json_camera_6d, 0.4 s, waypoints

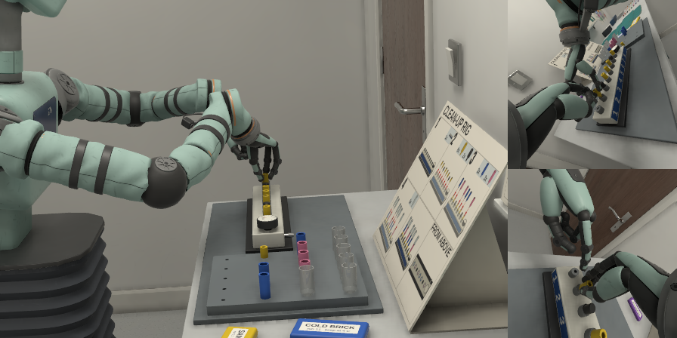R 25 13 1838, 9 93 35, 76 -29 58, 6, tips 13 28 104, 21 45 106, 6 47 105. L -17 -9 1904, 23 97 5, -60 10 79, 0, tips 28 -65 80, 24 -93 102, 5 -34 53. Base. Camera 576, -7 -96 -26
{"right": {"position": [0.025, 0.013, 1.838], "rotation": [-0.645, -0.216, 0.733, 0.760, -0.290, 0.583], "gripper": 0.006, "thumb": [0.013, 0.028, 0.104], "index": [0.021, 0.045, 0.106], "middle": [0.006, 0.047, 0.105]}, "left": {"position": [-0.017, -0.009, 1.904], "rotation": [-0.764, 0.215, -0.608, -0.601, 0.104, 0.792], "gripper": 0.000, "thumb": [0.028, -0.065, 0.080], "index": [0.024, -0.093, 0.102], "middle": [0.005, -0.034, 0.053]}, "base": [0.000, 0.000, 0.000]}

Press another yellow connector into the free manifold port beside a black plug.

{"right": {"position": [0.026, 0.016, 1.839], "rotation": [-0.644, -0.216, 0.734, 0.760, -0.287, 0.583], "gripper": 0.000, "thumb": [0.014, 0.040, 0.101], "index": [0.019, 0.038, 0.104], "middle": [0.005, 0.043, 0.103]}, "left": {"position": [-0.017, -0.008, 1.905], "rotation": [-0.764, 0.215, -0.608, -0.601, 0.104, 0.792], "gripper": 0.000, "thumb": [0.028, -0.066, 0.079], "index": [0.024, -0.092, 0.101], "middle": [0.005, -0.034, 0.053]}, "base": [0.000, 0.000, 0.000]}
